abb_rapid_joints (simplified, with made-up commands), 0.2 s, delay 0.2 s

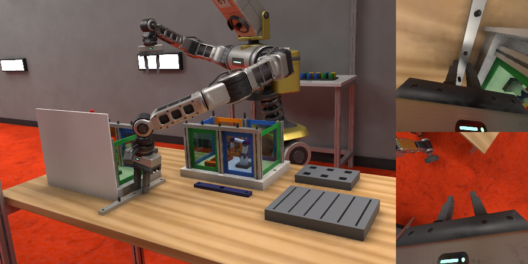R joints 117 74 -89 99 -78 115 -58, 380 -400 315, 0 0 -100, 100 -9 0, 39. L joints 81 40 -102 57 -80 63 54, 579 305 19, 11 -14 -98, 62 -77 18, 20. Torso joints 420. Base. Camera 722 1487 477, -27 -93 -24, -95 29 -7
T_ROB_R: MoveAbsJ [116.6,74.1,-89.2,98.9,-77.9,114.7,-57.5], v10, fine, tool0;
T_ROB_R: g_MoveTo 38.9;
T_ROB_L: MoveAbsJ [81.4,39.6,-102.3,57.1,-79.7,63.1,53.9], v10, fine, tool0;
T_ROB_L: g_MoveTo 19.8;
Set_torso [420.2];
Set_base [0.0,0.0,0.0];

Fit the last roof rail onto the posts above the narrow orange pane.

T_ROB_L: MoveAbsJ [81.9,44.8,-102.5,62.3,-80.4,62.7,53.8], v150, fine, tool0;
T_ROB_L: g_MoveTo 0.5;
